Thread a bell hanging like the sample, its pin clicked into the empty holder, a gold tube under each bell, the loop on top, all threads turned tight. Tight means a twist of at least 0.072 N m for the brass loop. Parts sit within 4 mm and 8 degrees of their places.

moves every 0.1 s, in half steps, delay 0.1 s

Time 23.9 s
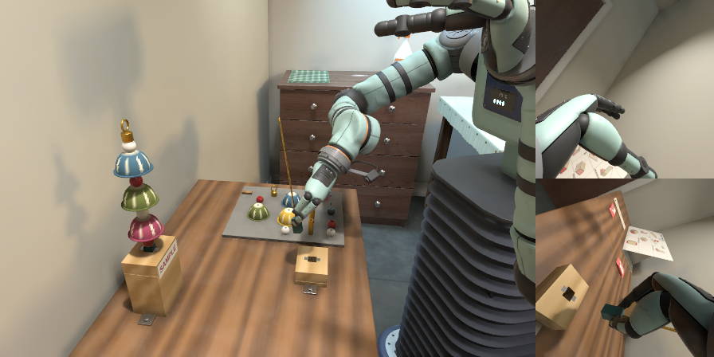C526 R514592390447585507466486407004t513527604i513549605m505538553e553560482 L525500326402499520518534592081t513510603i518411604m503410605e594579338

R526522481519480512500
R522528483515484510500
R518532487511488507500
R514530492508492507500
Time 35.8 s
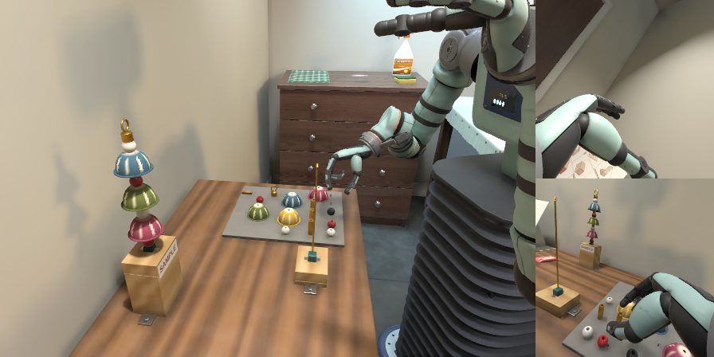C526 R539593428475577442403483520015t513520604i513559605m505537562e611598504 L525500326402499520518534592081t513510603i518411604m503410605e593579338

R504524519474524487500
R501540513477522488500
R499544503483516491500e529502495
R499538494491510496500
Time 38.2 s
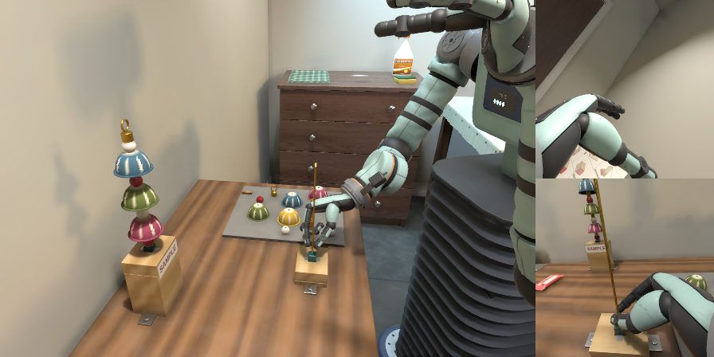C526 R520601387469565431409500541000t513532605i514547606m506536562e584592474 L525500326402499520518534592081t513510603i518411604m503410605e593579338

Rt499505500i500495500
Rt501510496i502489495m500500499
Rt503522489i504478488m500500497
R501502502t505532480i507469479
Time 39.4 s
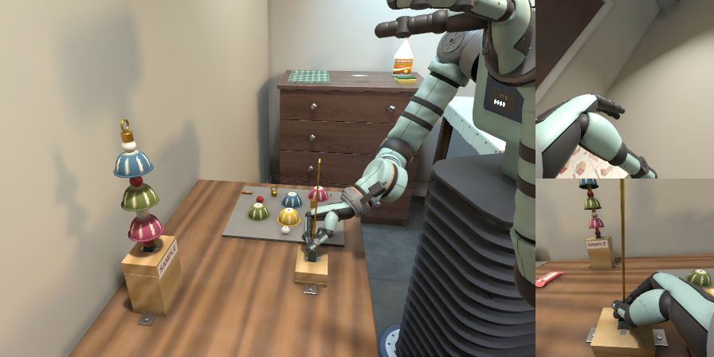C526 R520605385468565431409499541000t524545599i515536602m506537555e585592473 L525500326402499520518534592081t513510603i518411604m503410605e593579338

Rm500501498
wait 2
R504500507t493515492i504482489
R502492503t496509496i502488494
R502492503t498503499i501496498
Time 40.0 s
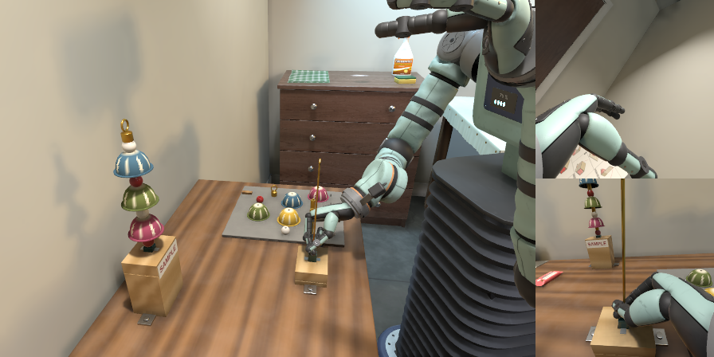C526 R520605385469565431409500541000t524545599i515536602m506538553e585592473 L524500326402499520518534592081t513510603i518411604m503410605e593579339

Rt500500499i500500499
Rt500500499i500501499
Rt499499499
Rt499498500i500501500
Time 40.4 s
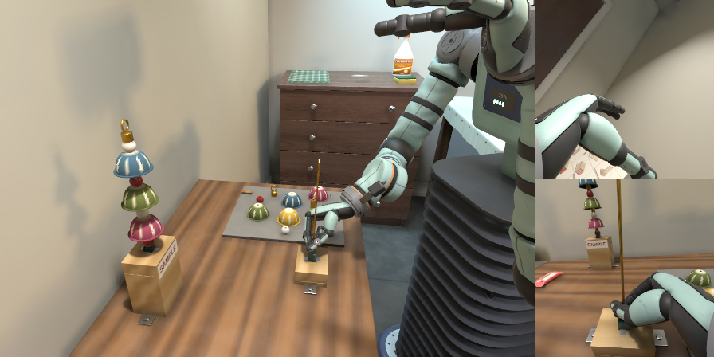C526 R520604385468565431409500541000t525543600i515539602m506538553e585592473 L525500326402499520518534592081t513510603i518411604m503410605e593579338

Rt497493502i499506501m500500502
Rt493489504i498510502
Rt493487505i498512503m500499506
Rt492488504i498510503m500499503
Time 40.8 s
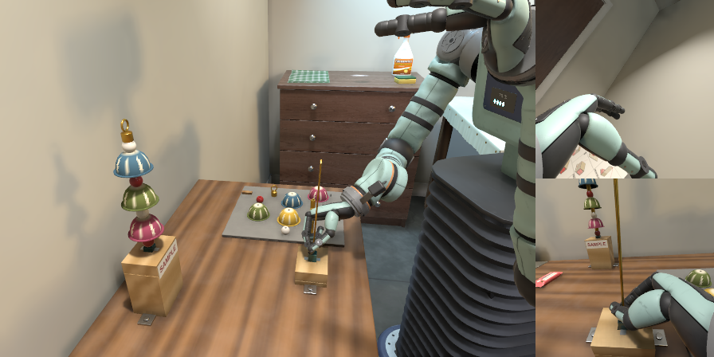C526 R520604385469565431409500541000t522536601i514544603m506538554e585592473 L525500326402499520518534592081t513510603i518411604m503410605e593579338

Rt493492502i499509502m500498504
Rt494495501i498509502m500499503
Ri499504500m500499503
Ri500501500
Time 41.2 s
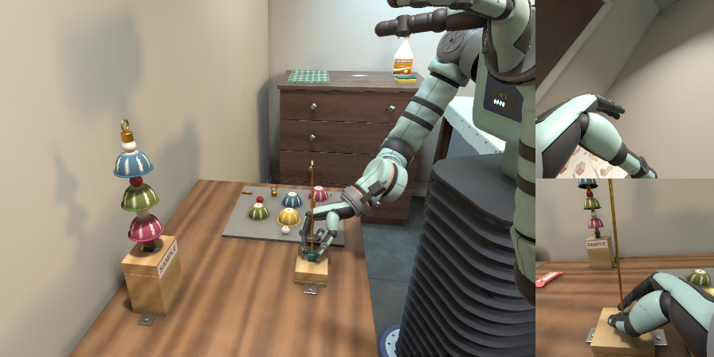C526 R520605385469565431409500541006t514526605i513554606m506536559e585592473 L524500326402500520518534592081t513510603i518411604m503410605e593579338

Ri500499500m500500502
R502496503500496500500i500499500
R500494504502490499500m500501501e482490517
R501492506506484499500
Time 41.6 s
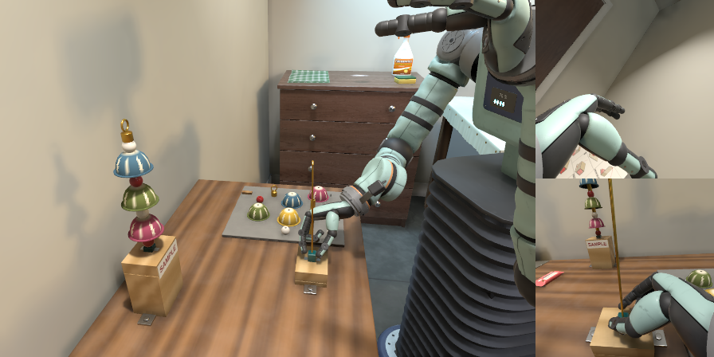C526 R520604386471565430408500538007t513525605i513554605m506536562e584591474 L525500326402499520518534592081t513510603i518411604m503410605e593579338

R500494509508480498500m499501501
R500494509505482497500
R501494506503486498500
hold
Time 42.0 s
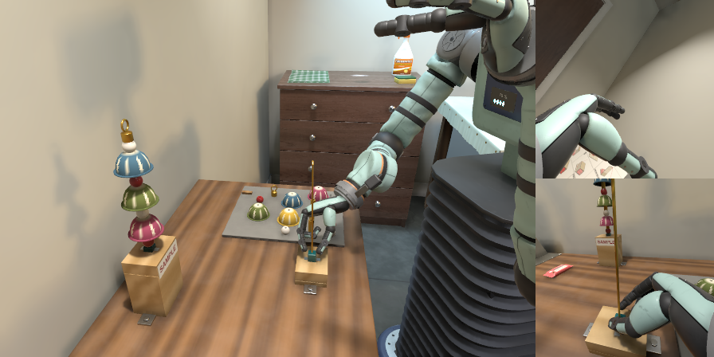C526 R520604387481569430403500526007t513525605i513554605m505536562e579589479 L524500326402499520518534592081t513510603i518411604m503410605e593579338

R501496502
hold
hold
R502498503t500504500i500497500
R502500503t500506500i501495500
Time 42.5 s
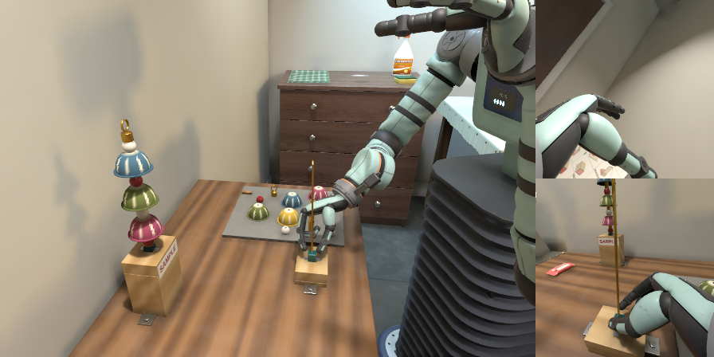C526 R520604387482569430403500525006t513526605i513554605m505536562e579589479 L525500326402499520518534592081t513510603i518411604m503410605e593579338

Ri501495500
Rt500506500i501494500
Rt500506500i501495500
R501500502t499506500i500495500
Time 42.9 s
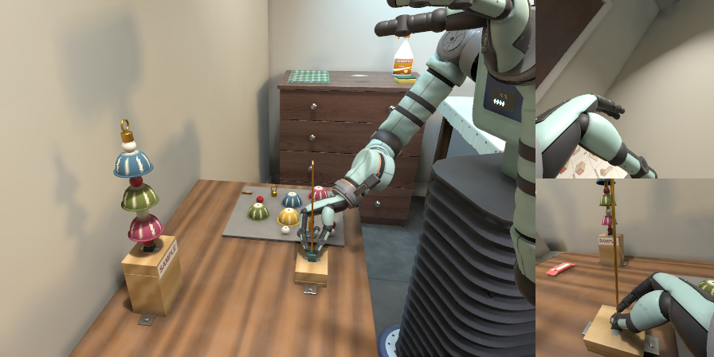C526 R520604387482569430403500525000t513532605i514547606m505536562e579589479 L525500326402499520518534592081t513510603i518411604m503410605e593579338

R501504502t499501499i500495499
R503508501t500505498
R503512501t499509496i501492497m501500498
R503516501t500513495i502489495m501500497
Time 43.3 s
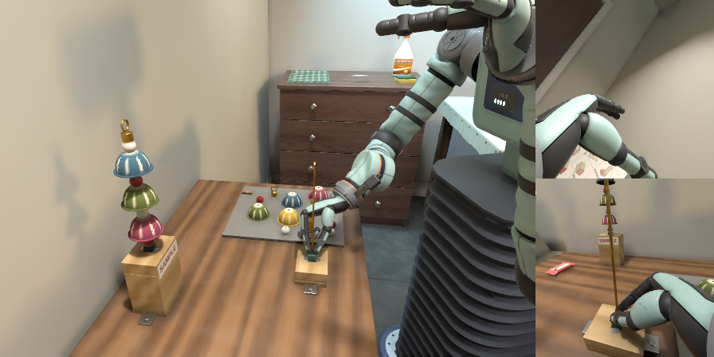C526 R520605387481569430403500525000t515533605i514546606m505537562e580589480 L525500326402499520518534592081t513510603i518411604m503410605e594579338

R503518501
R502520499m500500497
Rm500500497
hold
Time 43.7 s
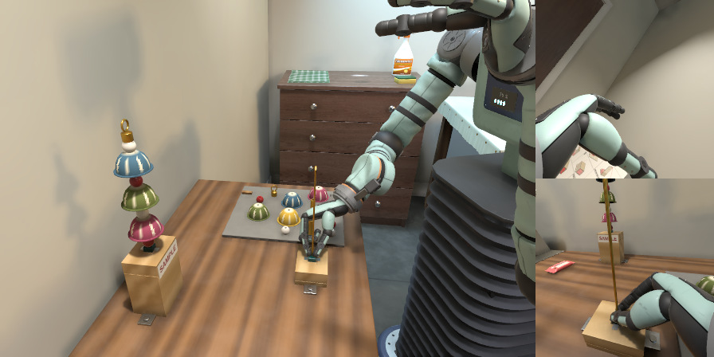C526 R520606387481569430403499525000t515533605i514546606m506537558e580589480 L525500326402499520518534592081t513510603i518411604m503410605e594579338

hold
R501504502m500500497
R501498502t499512496i502489496e494496506
R501494502500500500500t499506497i501494497m499500500
R501492502t498495499i499505499m500499503
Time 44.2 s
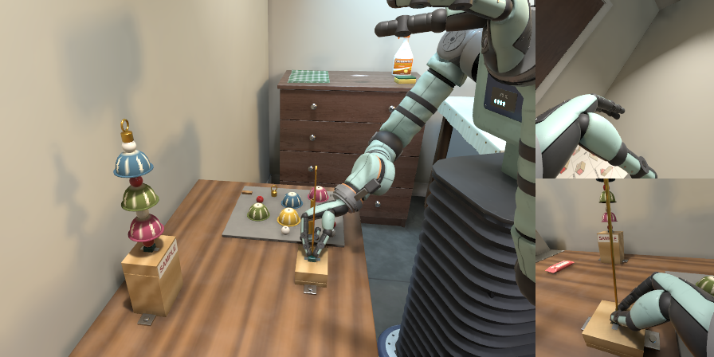C526 R520606387481569430403500525000t515533605i514546606m506537555e579589480 L524500326402500520518534592081t513510603i518411604m503410605e593579338

R502490503t498488500i499512500m500500506
Rt498486500i498514500m500500505
Rt499489500i499510500m500500504
R503494505t500495500i500504500m500500502
